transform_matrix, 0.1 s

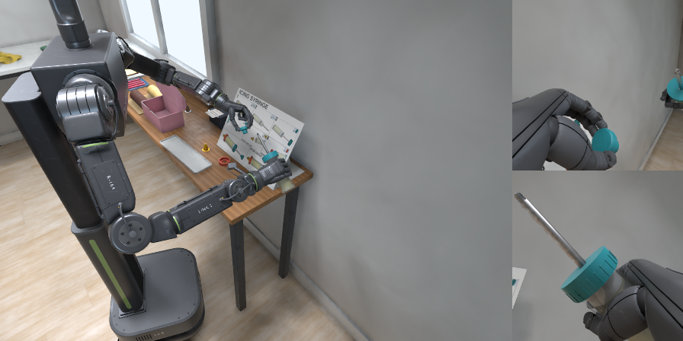R 569 -211 1103, 62 56 -54, 73 -17 66, 0, tips 14 30 102, 18 47 103, 4 35 98, -10 41 100, -23 55 91. L 498 11 1136, 12 -69 -71, -95 14 -29, 24, tips 12 -21 105, 20 -57 105, 6 -57 105, -8 -35 47, -19 -35 42. Base. Camera 283 -918 1725, 21 74 -64, 96 -27 0
right matrix: -0.282 0.730 0.623 0.569 0.809 -0.169 0.564 -0.211 0.516 0.662 -0.543 1.103; gripper: 0.000; thumb: 0.014 0.030 0.102; index: 0.018 0.047 0.103; middle: 0.004 0.035 0.098; ring: -0.010 0.041 0.100; little: -0.023 0.055 0.091
left matrix: -0.300 -0.947 0.116 0.498 -0.708 0.140 -0.692 0.011 0.639 -0.290 -0.712 1.136; gripper: 0.024; thumb: 0.012 -0.021 0.105; index: 0.020 -0.057 0.105; middle: 0.006 -0.057 0.105; ring: -0.008 -0.035 0.047; little: -0.019 -0.035 0.042
base: 0.000 0.000 0.000

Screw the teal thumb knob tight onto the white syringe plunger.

right matrix: -0.270 0.765 0.585 0.569 0.811 -0.147 0.567 -0.181 0.520 0.627 -0.580 1.099; thumb: 0.014 0.052 0.093; index: 0.017 0.038 0.101; middle: 0.004 0.034 0.098; ring: -0.010 0.040 0.100; little: -0.023 0.053 0.091
left matrix: -0.280 -0.932 0.229 0.499 -0.630 -0.001 -0.776 0.048 0.724 -0.362 -0.588 1.194; gripper: 0.009; thumb: 0.015 -0.040 0.099; index: 0.019 -0.047 0.103; middle: 0.005 -0.047 0.102; little: -0.018 -0.035 0.042
